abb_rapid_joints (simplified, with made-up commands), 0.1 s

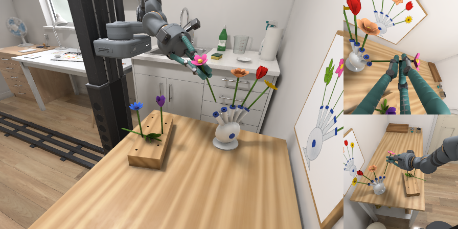R joints -49 104 46 104 130 48 -81, 619 -323 302, 81 -45 -38, 31 -23 92, 10. Torso joints 847. Base. Camera 733 -818 464, -35 78 -52, 91 41 0
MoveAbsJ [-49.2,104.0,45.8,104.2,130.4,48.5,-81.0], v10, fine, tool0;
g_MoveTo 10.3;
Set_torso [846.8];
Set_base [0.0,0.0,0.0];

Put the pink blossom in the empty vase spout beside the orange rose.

MoveAbsJ [-56.1,106.1,48.3,103.0,138.5,53.0,-96.3], v300, fine, tool0;
g_MoveTo 9.2;
